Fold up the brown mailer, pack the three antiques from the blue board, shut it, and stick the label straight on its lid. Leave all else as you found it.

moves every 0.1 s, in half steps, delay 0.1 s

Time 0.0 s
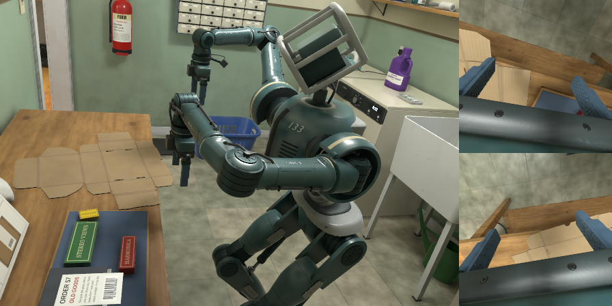C527 R485614574499600500531500405110e546559618 L483642480500600500531500405110e520597416

hold
R500496500 L500496500
R500484500e500484500 L500484500e500484500
R500468500e500466500 L500468500e500466500
R500454500e500456500 L500454500e500456500
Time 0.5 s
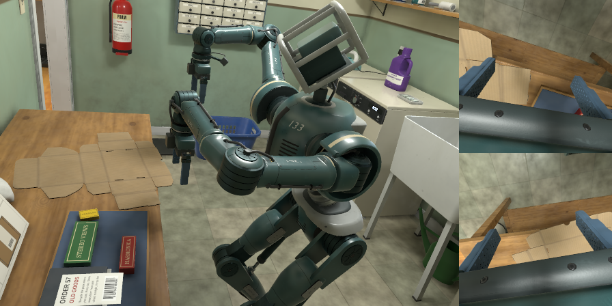C527 R485610574499600500531500405110e546556618 L483638480500600500532500405110e520593416

R500446500e502454499 L500446500e501452502
R500452500e502456499 L500452500e500454500
R500458500e500458500 L500458500e500458500
R500458500e500458500 L500458500e500460500
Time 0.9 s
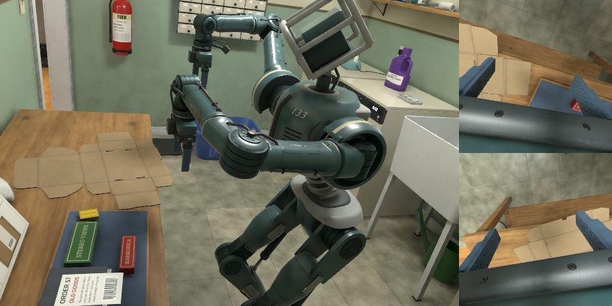C527 R485599574499600500531500405110e546546618 L483628480500600500532500405110e520583416

R500458500e500458500 L500458500e500458500
R500460500e500458500 L500460500e500458500
R500462500e500460500 L500462500e500460500
R500468500e499462503 L500468500e500464500
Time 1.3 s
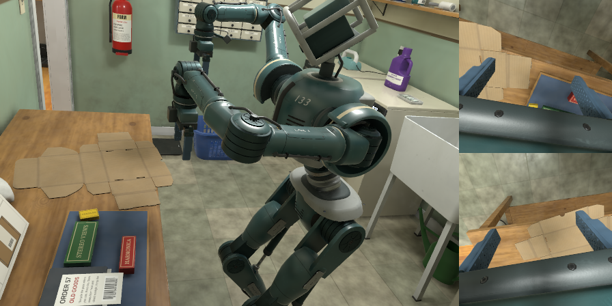C527 R485590574499600500531500405110e546537618 L483618480500600500532500405110e520574416

R500482500e499472503 L500482500e499476498
hold
hold
hold
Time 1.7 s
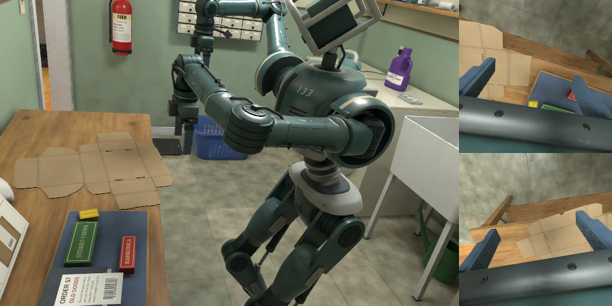C527 R485588574499600500531500405110e546533618 L483617480500600500532500405110e519571416

hold
hold
B500499500
B501496501
B501493502
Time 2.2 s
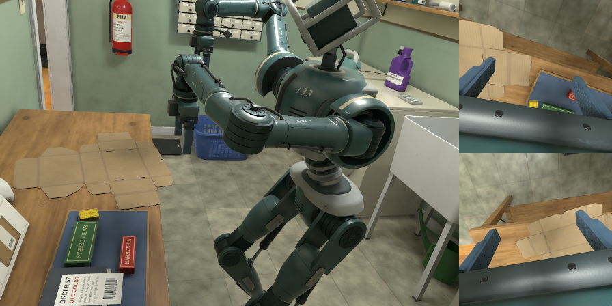C527 R485588574499600500531500405110e546533619 L483616481500600500532500405110e519571416

B502489502
B502485502
B503482503
B503479504
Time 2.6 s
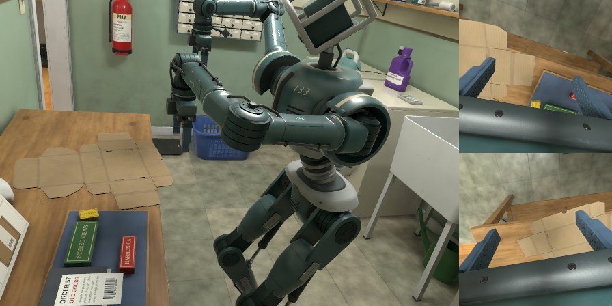C527 R482588578499600500532500405110e542533624 L481616484500600500532500405110e517571421

B504476505
B504473506
B505470506
B505468506
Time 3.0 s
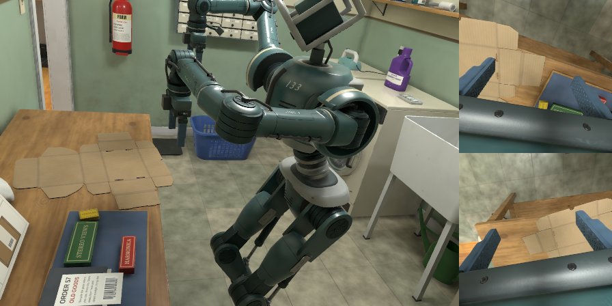C527 R476588586499600500533500406110e535533633 L476616492500600500534500406110e513571430

B505466506
B506465507
B506463508
B506462508
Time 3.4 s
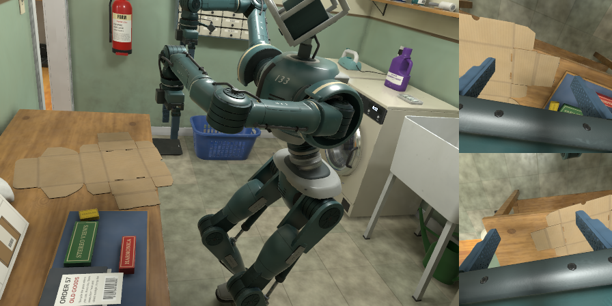C527 R467588597499600500535500406110e525533646 L469616504500600500536500407110e508571442

B506461507
B506461507
B506461508
B506461508
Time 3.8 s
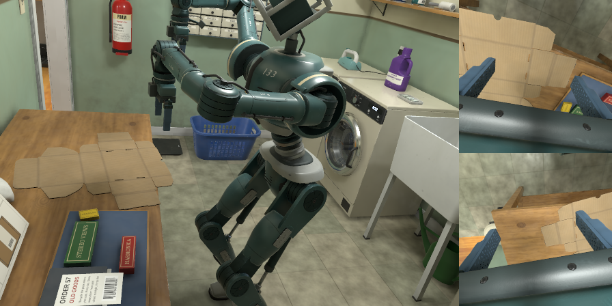C527 R457588610499600500537500407110e514533660 L461616516500600500538500407110e501571456

B507461507
B506462507
B506464507
B505466507
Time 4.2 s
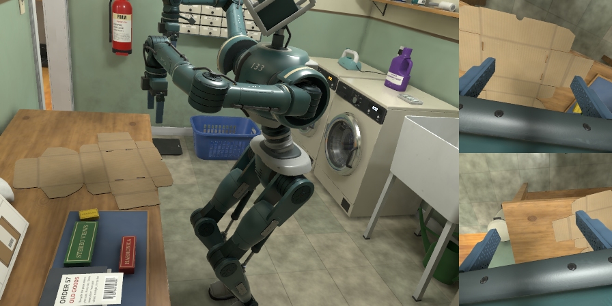C527 R446588623499600500540500408110e503533673 L452616530500600500540500408110e494571468

B505468506
B505470506
B505473506
B504476505
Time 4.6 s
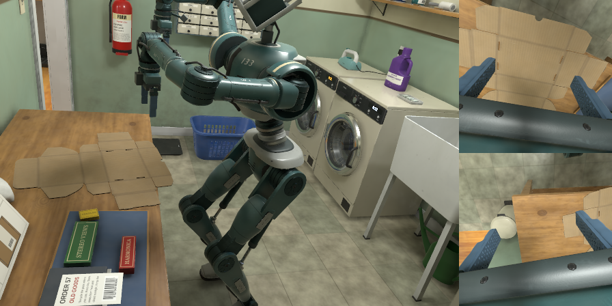C527 R438588631499600500541500409110e494533683 L446616538500600500541500409110e489571478

B503479504
B503482503
B502485503
B502488502
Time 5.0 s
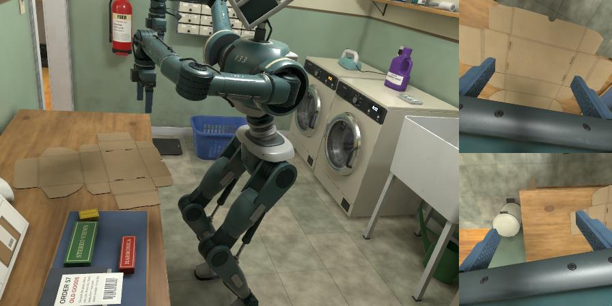C527 R433588637499600500542500409110e488533689 L442616544500600500542500409110e486571485

B501492502
B501496501
hold
hold
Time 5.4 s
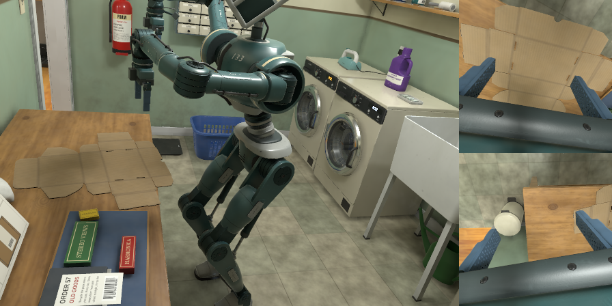C527 R431588639499600500543500410110e486533691 L440616546500600500543500410110e484571486

hold
hold
L518514499499500503500
L539532497497500504500
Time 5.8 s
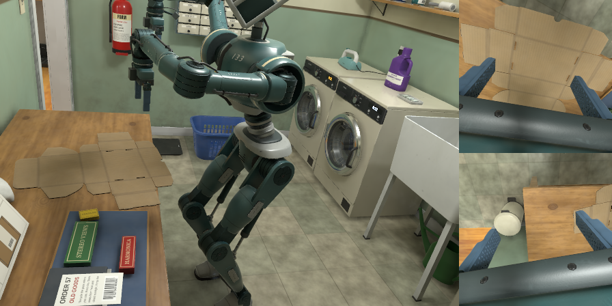C527 R431588639499600500543500410110e486533691 L443619546499600499543500410110e485572485

L562550494497500506500
L578562492498500508460
L587570492498500508460
L587570492495500507460
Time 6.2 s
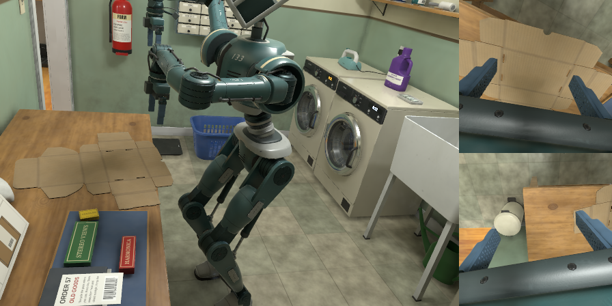C527 R431588639499600500543500410110e486533691 L457630545494600498543500410096e490578477

L587568492495500507460
L581564495498500508460
L565552495497500506460
L546536496497500504460e508514494
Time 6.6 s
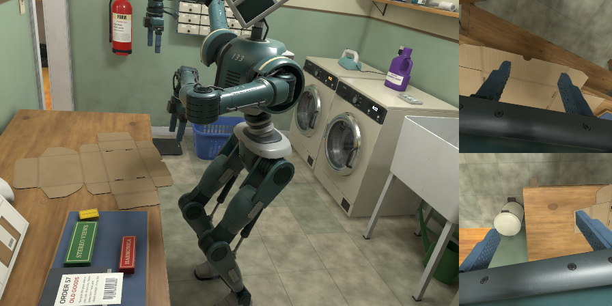C527 R431588639499600500543500410110e486533691 L474643543488599495543500410060e495585473

L522518499498502501460
L507504501500502500460
L500500500500500500460
L499500498500500500467
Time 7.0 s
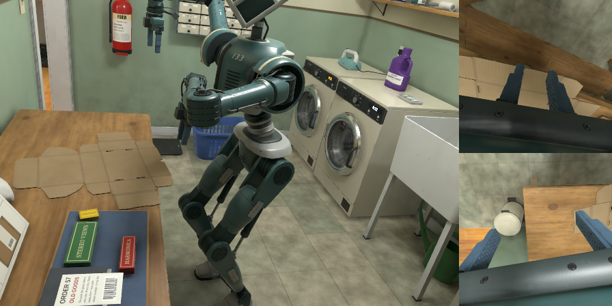C527 R431588639499600500543500410110e486533691 L477646543487599494542500409024e495585472

hold
hold
hold
hold
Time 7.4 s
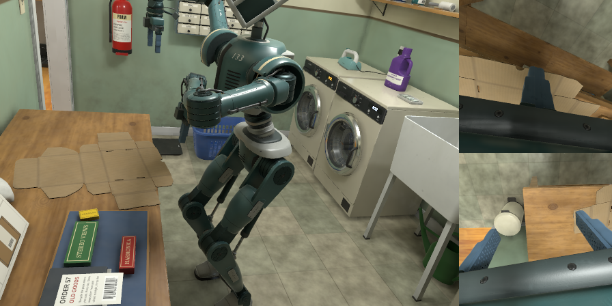C527 R431588639499600500543500410110e486533691 L477646543487599494542500409000e495585472

R498502501
R495504503498502501500e497512506
R492508506496504502500e493522513
R489510508496506500500e489528517
